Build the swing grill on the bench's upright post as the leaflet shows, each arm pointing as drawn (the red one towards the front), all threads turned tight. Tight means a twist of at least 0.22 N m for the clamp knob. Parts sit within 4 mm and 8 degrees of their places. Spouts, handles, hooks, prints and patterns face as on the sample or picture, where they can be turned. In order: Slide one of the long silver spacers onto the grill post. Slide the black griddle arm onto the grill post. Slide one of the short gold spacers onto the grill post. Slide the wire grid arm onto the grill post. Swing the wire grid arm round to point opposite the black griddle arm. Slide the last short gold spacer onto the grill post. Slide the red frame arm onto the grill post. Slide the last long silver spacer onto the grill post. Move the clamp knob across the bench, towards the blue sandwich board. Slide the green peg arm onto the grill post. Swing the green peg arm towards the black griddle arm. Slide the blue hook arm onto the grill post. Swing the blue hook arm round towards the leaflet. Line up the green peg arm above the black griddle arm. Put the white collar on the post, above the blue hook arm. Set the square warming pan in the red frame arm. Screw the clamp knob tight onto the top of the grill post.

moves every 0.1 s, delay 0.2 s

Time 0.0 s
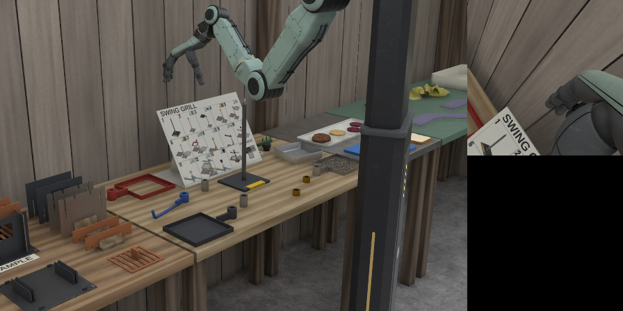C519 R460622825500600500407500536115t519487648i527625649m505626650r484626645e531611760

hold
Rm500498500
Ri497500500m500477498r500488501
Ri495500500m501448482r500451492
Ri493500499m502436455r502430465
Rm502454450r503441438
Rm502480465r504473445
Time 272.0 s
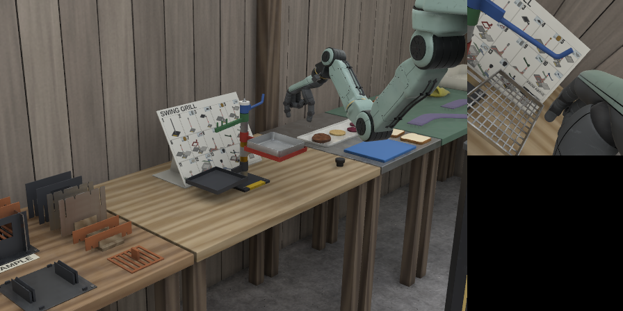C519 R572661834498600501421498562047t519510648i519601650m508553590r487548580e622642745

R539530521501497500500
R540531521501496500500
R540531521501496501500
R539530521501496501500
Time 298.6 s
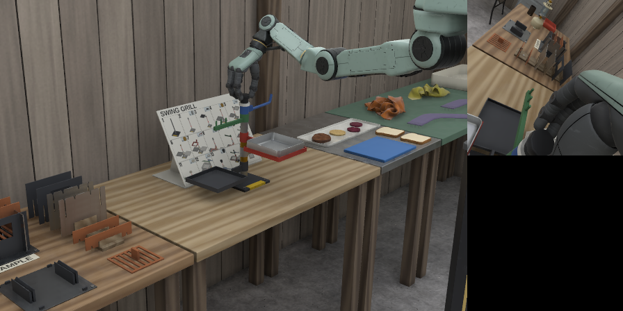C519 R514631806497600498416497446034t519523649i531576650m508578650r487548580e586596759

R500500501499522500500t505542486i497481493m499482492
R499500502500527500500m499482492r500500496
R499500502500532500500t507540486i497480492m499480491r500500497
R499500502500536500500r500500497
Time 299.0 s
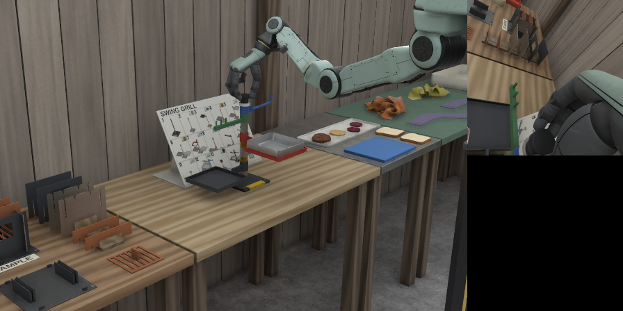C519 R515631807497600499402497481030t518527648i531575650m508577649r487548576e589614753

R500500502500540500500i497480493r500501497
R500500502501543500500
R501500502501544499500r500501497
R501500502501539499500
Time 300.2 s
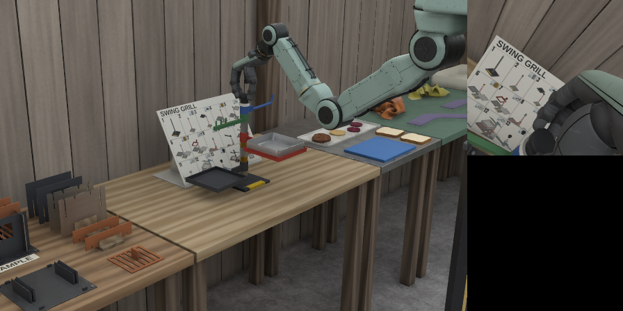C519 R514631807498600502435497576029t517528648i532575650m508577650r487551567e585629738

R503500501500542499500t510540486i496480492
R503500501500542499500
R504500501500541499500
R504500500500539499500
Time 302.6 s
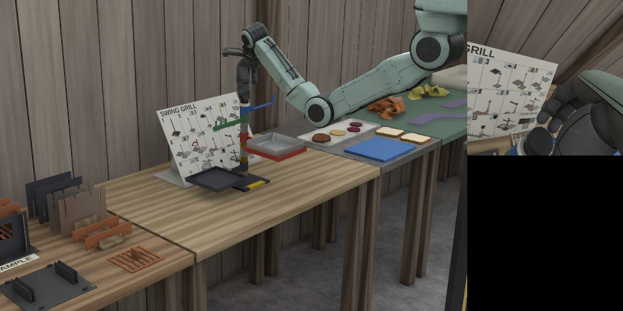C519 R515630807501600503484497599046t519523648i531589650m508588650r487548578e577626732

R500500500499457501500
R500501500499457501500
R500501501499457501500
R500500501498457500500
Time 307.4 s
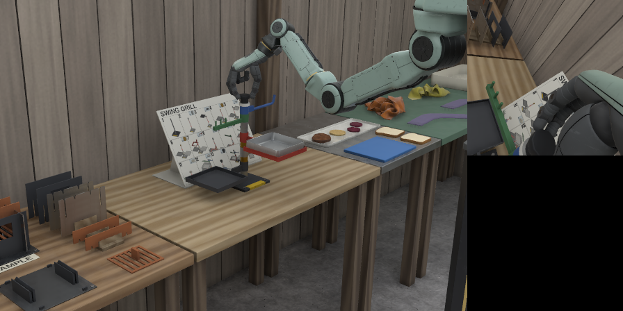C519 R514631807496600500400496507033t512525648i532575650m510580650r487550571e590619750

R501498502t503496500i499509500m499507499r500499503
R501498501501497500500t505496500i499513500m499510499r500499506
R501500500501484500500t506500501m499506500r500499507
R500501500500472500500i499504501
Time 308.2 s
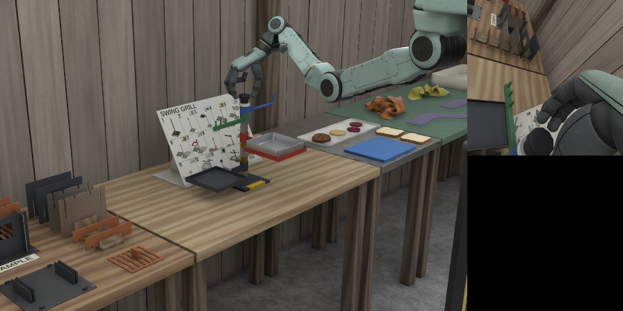C519 R515631807496600499404496474047t518523649i531589650m509589650r487548578e589609755

R500500500500482500500
R500500500500488500500
R500500500500495500500
hold
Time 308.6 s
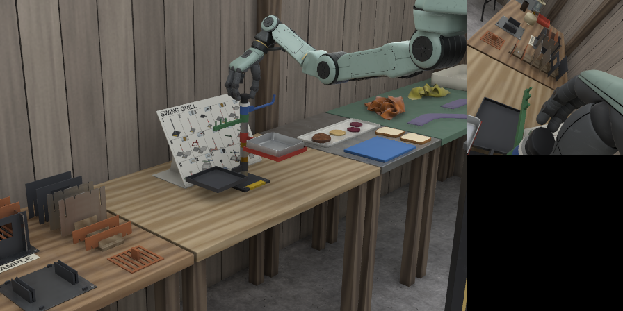C519 R515631807497600498417496444045t519524649i531588650m509589650r487548580e586594760

hold
R499499499i500498500
R498499498t500504500i500494500m499496500
hold
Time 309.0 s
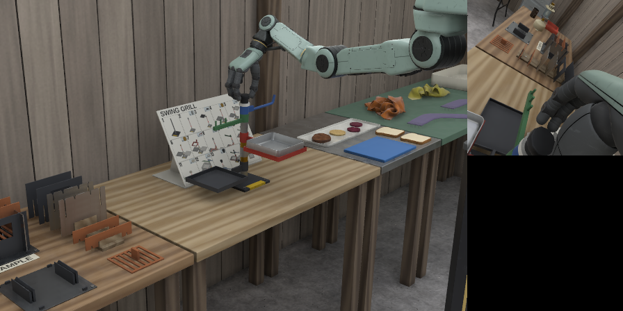C519 R515631807497600498419496442045t519524649i531588650m509589650r487548580e585593760

Rt500499500i500494500m500495500
Rt500499500i500494500m500496500
Ri500494500m500496500
Ri500494500m500496500
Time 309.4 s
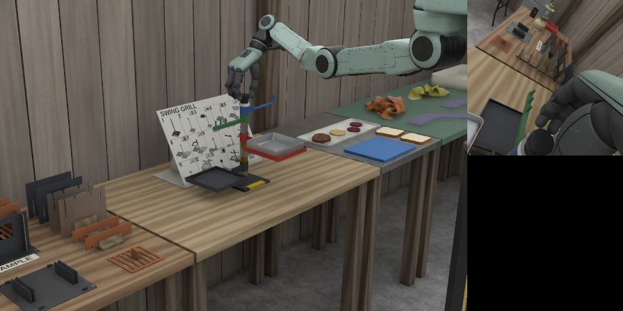C519 R515631807497600498419496442039t519524649i531581650m508584650r487548580e585593760

Ri500494500m500496501
Ri500498500m500496501
R500500500500502500500i500499499m500495500
R500500501500508500500m500494499
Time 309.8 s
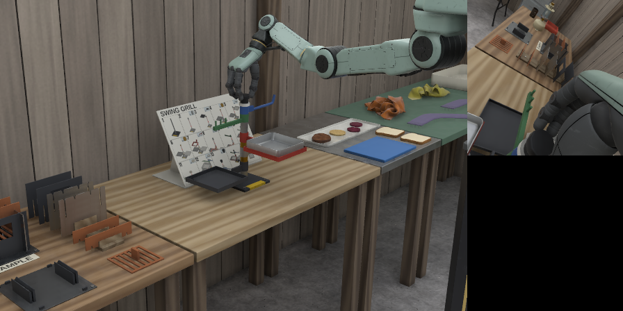C519 R514631806497600498419496442035t519523649i531576651m508580650r487548580e585593760

R500500501500515500500t501503500i500497499m500499499
R500501501500518500500t502517497i499491498m500494497r500500498
R500501501500519500500t503532492i498484495m499487494r500500496
R500500501500519500500t505542486i496479492m499481491
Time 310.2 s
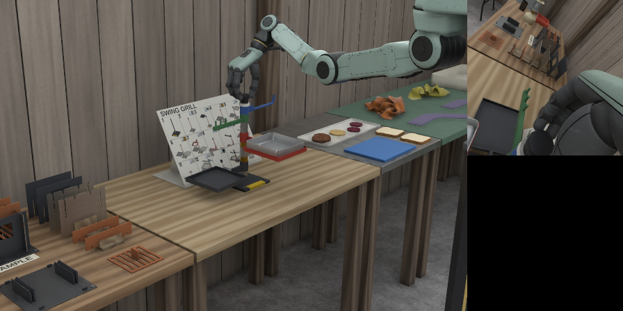C519 R514631806497600498410496456033t519523649i531575650m508577650r487548580e587603758

R500500501500519500500r500500496
R499500502500520500500t510541486i496479492m499479491r500500497
R499500503501520500500r500500497
R500500503501520500500t515541486i496481493m498478490r500501497
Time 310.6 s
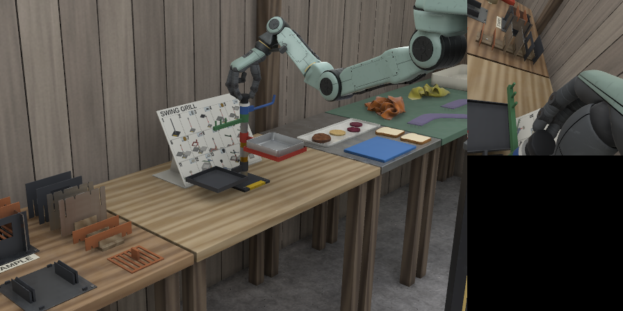C519 R514631806496600499402496483029t512527648i531572650m509577650r487549575e589614753

R500500503500520500500
R500500503500520500500t516541486r500501497
R501500503500520499500
R501500503500513499500t519541486i495481492r500501497
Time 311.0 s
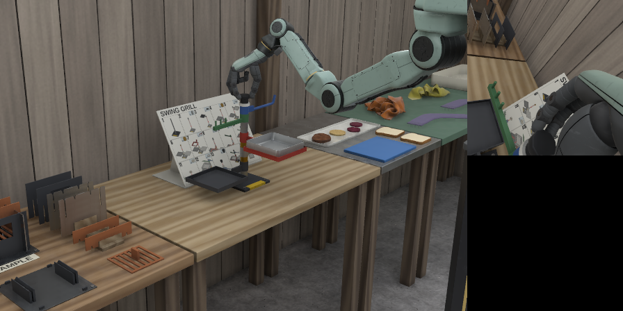C519 R514631806496600500401496512028t511527648i532572650m510577650r487549571e590621748

Rt522541486m497477490
R501500504501503500500t525542485m497477489r500501498
hold
Rt526542485r500501499
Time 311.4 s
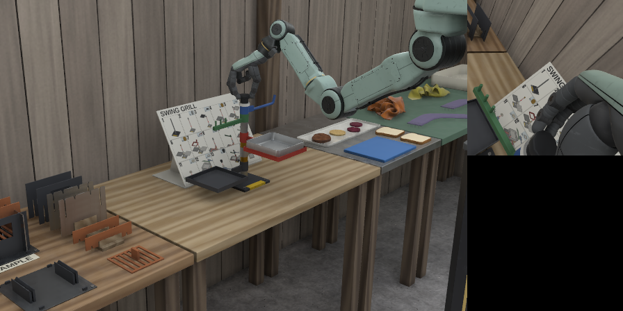C519 R514631806496600500403496525027t507527647i532570649m510577650r487550568e590623747

R501500504500503499500t527542485
R501500504500510499500
R502500504500518499500t529543484i495481492m498476489
R502500504501521499500
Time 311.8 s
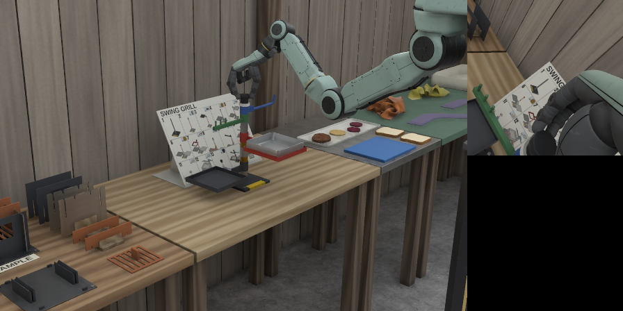C519 R514631806496600501404496529027t507527647i532570649m509577650r487552567e589624746

R502500505501521500500
R503500507500516500500t521542484m496474487
Rt491525490i498486494m497479491
R510499506t488511496i499484494m498479491
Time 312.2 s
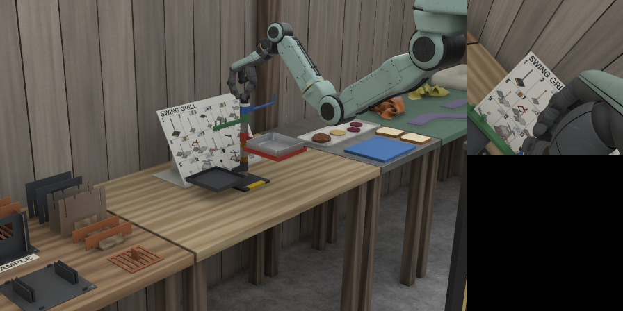C519 R512631806496600502414496550000t536554640i529564648m509574649r487552567e588627742

Rm500481492
Rt490511497i497483494m500480492
Rt489501501i497491496m500488494r500499502
R511500504t486482506i500509500m501505498r500497507
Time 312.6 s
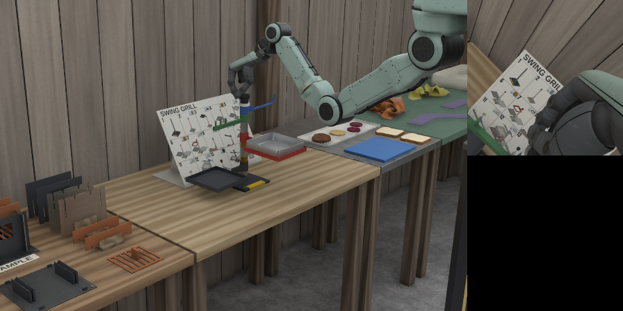C519 R512631807496600502415496553000t536556640i531565649m506571650r487552567e587627742

R511499504t485468507i501520501m500518500r500498508
R509499504t484464507i502524501m501518500r500499507
R509500505t481459507i500518501m501516501r500499507
R507505505t479461504m500506500
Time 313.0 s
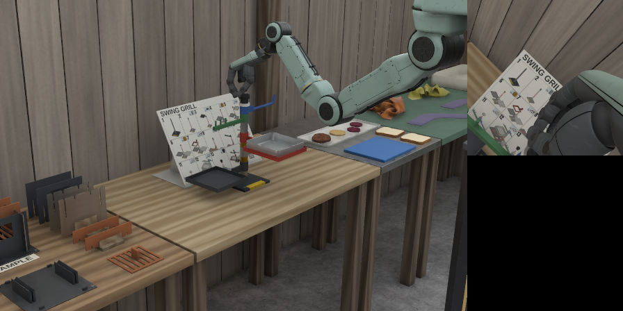C519 R512629806496600502416495554010t535551642i531578650m508582649r487549574e587627742

R502503504t483473500r500500503
R498496499t498499501
R498489496t504510501
R499483497t507514501
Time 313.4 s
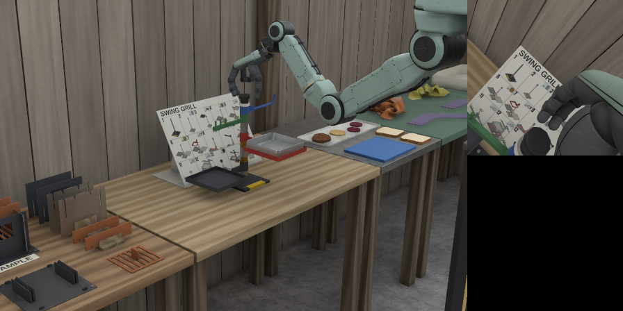C519 R515629808497600501416497554066t513507648i530591650m508592650r487548580e588626743

R500480501
R500480502
R500484501
R501489500
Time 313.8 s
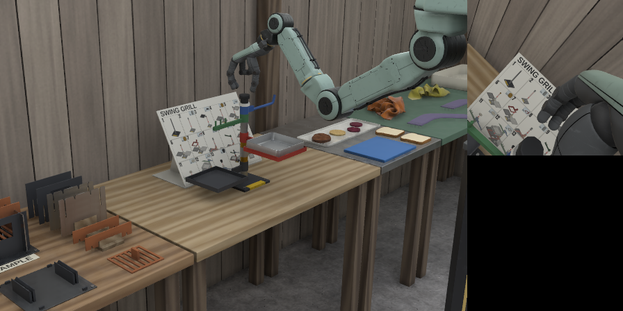C519 R514622807497600502416496554053t519520649i530591650m508592650r487549580e586623744

R501495500
hold
hold
hold
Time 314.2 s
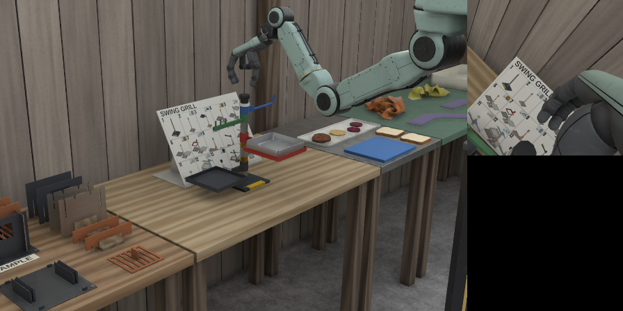C519 R515618807497600502416496554052t519520649i530591650m508592650r487549580e585620745

R501506499501493500500i500498500m500499500
R502511498501485500500i500499500m500500501
R502512499500483500500t500508499i500495499m500496499r500500498
R501511501499483500500t500501500i500499500m500499500r500500499
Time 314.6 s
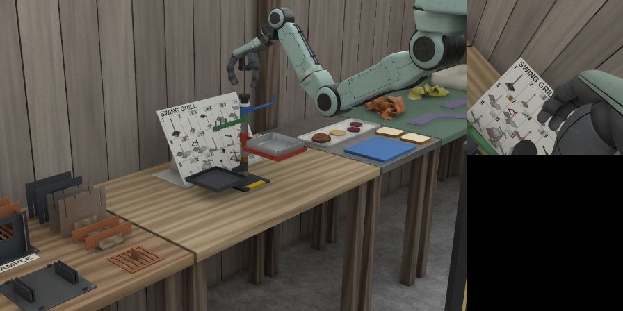C519 R515620807497600502412496547052t520520649i530590650m508592650r487549580e586620746

R500511500499483500500t500503500i500498500m500498500
R500510500500483500500t500498500i500501500r500500501
R500509500500483500500
R500508500500483500500t500499500
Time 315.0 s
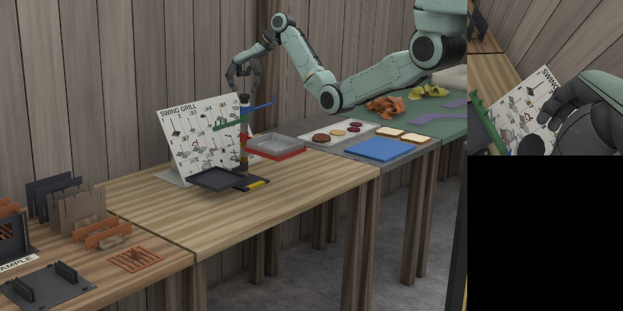C519 R515626807497600501402497519046t520524649i530588650m508590650r487549579e589619749

R500508500500483500500
R500508500500483501500
R500507500499484500500
R501505500499486500500
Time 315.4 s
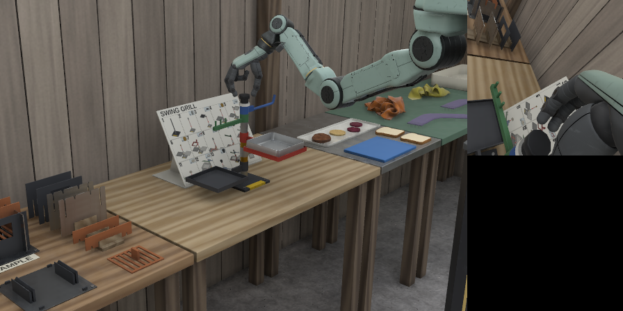C519 R515629807497600501400497496047t519523649i530589650m508589650r487549580e589616752

R500502500500492500500
R500501499500497500500
hold
hold
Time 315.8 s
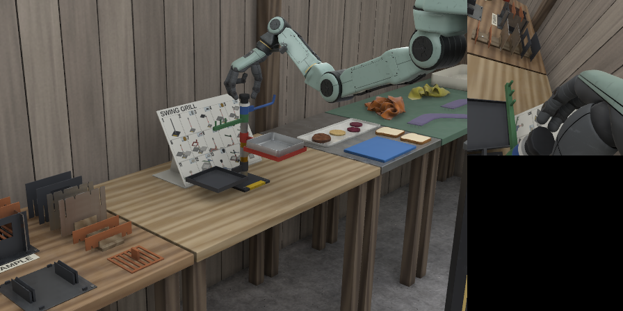C519 R515631807497600499402497478047t519523649i530589650m508589650r487549580e589611755

R499500501t500502500i500499500m500498500
R498500501t500505500i500496500m500495500
R498500500m500495500
Rt500504500i500496500m500495500
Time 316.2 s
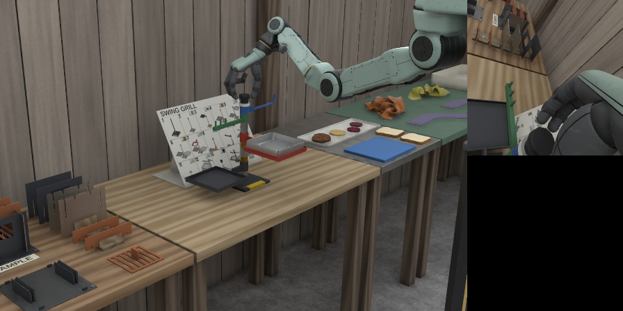C519 R515631807497600499402497478045t520524649i530588650m508588650r487549580e589611755

Rt500499500i500496500m500495500
Ri500496500m500495500
Ri500496500m500495500
Ri500496500m500495500
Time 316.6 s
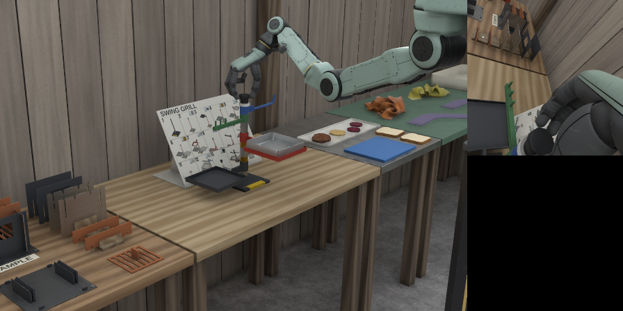C519 R515631807497600499402497479038t519525649i530583650m508582650r487549580e589611755

Ri500496500m500495500
R500500500500501500500i500496500m500499500
R500500500500508500500i500496500
R501500500500515500500t501509499i500498499m500495498
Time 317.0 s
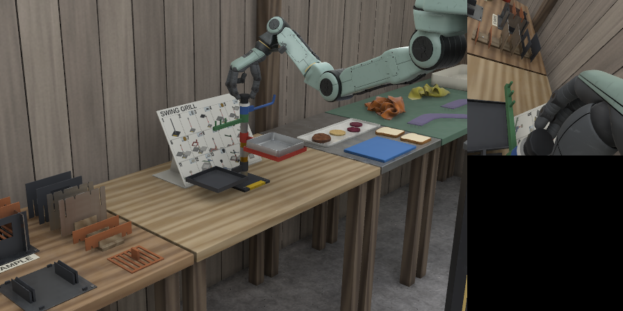C519 R514631807497600499402497479035t519524649i530578650m508577650r487549580e589611755

R501500500500518500500t502524495i499492497m499488495r500500497
R500500501501518500500t504537489i498485495m499481492r500500496
R500500501501518500500t505537488i498485495m499480491
R500500502500518500500t508539486i497484494m499479490r500500497
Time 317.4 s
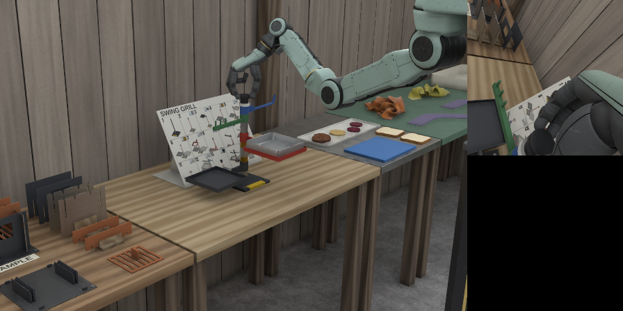C519 R514631807497600500400497504030t517527648i531576649m508577650r487549577e590618750

R500500502500518500500t510539487r500500497
R500500503500519500500t512539487m498478490r500500497
R500500504500520500500t515539487i497486495r500501497
R501500505501520500500t518539487r500501497
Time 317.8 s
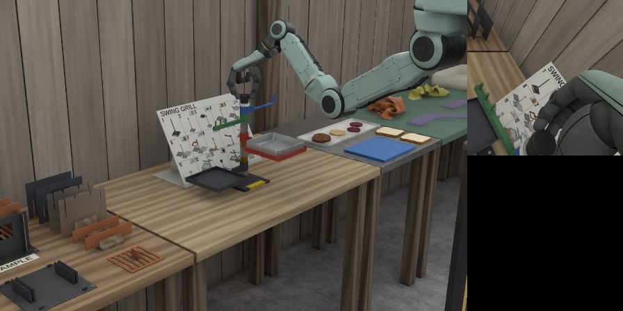C519 R514631806497600501405497530028t510528648i531573648m508578650r487549573e589624746

R502499505501520500500t521539487m499477490r500501497
R502499506501519500500t524539487m499476489r500501497
R503499505500513500500t526539486r500501497
R502499503
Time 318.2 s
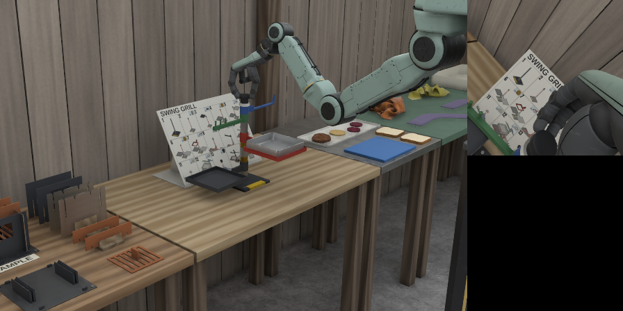C519 R514631807496600502416496554027t506529647i531572648m509577650r487550570e588627742

Rt528539486i497487495r500501499
hold
Rt518530493i497490497m497482492
Rt508510499i498497499m499494498
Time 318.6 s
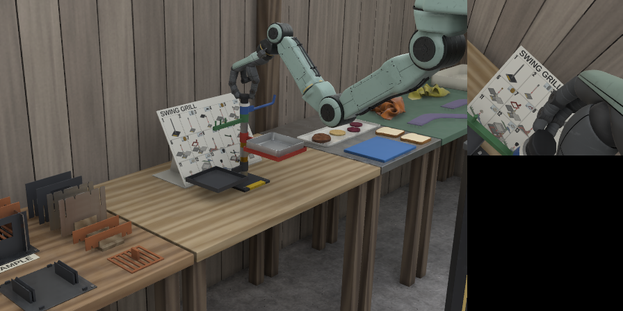C519 R514631807496600502417496556026t506529647i532572648m510577650r487551568e588628741

R502498503t500499500i499500500m501500500r500499500
Ri500501500m501501500
R502498502
R502497501t500500499i500500499m500501500
Rt500497499i499501499m500503499
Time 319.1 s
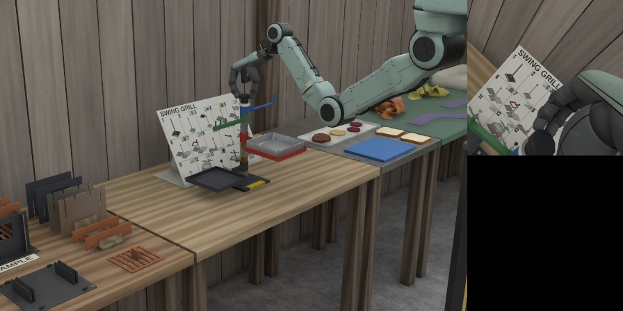C519 R514631808496600502418496558031t506527647i532575649m510579650r487551568e588627741

R501496500t504495501i499506500m499508500r500499504
R500495500t508494502i499512501m499510500r500499506
R499491499t510494502i499516501m499510500r500500508
R498487495t508497501i499510501m499506500r500499507
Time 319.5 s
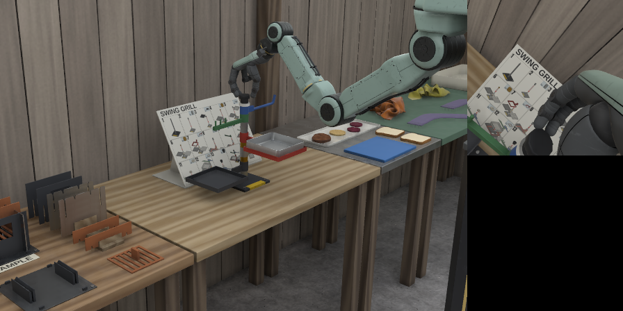C519 R515629808497600502419496558039t508524647i532580649m510584650r487550570e587627742

R495487487500499499500t505499500i499504500r500499505
R493491479500498499500t503501500r500499503
R491501469500497499500i500499500r500500502
R492512461500497499500
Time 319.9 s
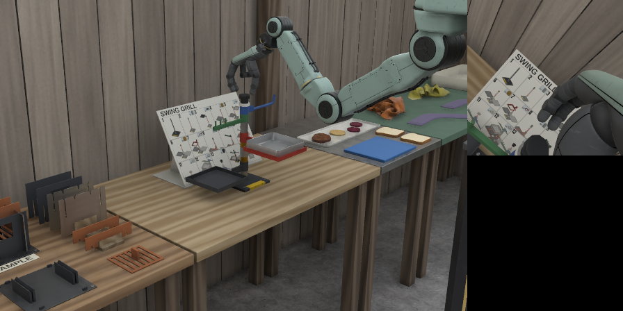C519 R514625805497600502418496558053t517520648i531592650m509592650r487549578e585625741

R496523459500497499500
R499531460499497500500
R502537463499498500500
R504540466499498499500
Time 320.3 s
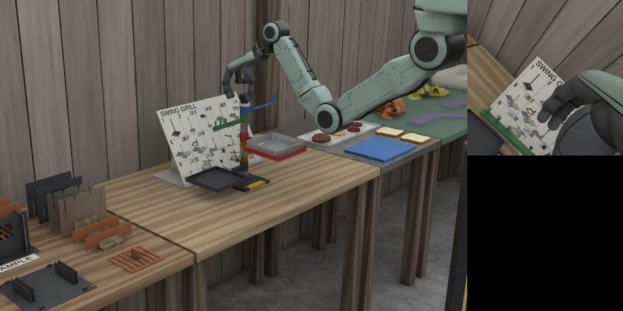C519 R510630789498600503416497554052t519521648i531592650m509592650r487549579e584633733

R505541469
R505543470
R505544472499499500500
R505545473
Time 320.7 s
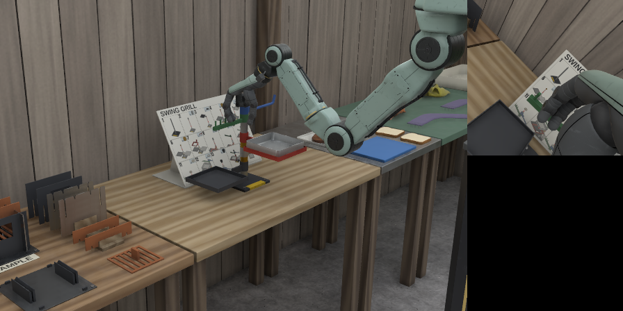C519 R512647774499600502415498552052t519521648i531591650m509592650r487549580e591646719

R503547475500499499500
R501547476500499499500
R499548478
R497548480499500500500
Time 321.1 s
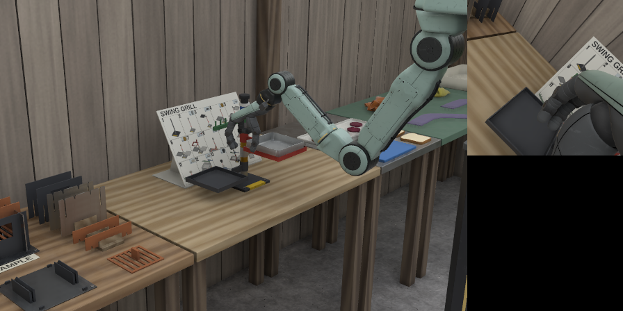C519 R513670760499600501414499551052t519521648i531591650m509592650r487549580e603658704

R495545482499499500500
R493541485
R492533490
R492524496500500500500
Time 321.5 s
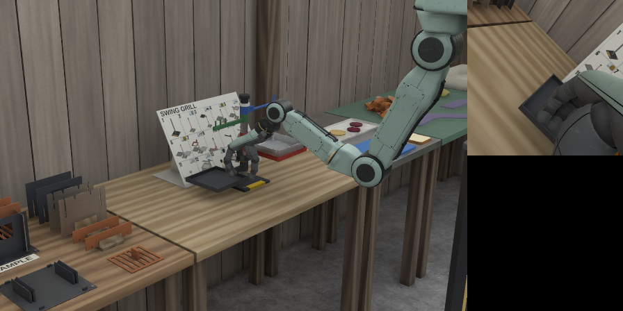C519 R511690752500600500413500550052t519521648i531591650m509592650r487549580e609662697

R492512501
R492505503
R493504503
R494503503
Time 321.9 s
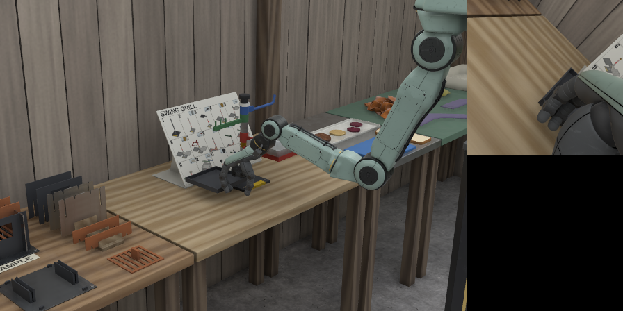C519 R508699750500600501413500550051t519521648i531591650m509591650r487549580e608662697

R495503502m499501500
R497503502
R499503501
hold
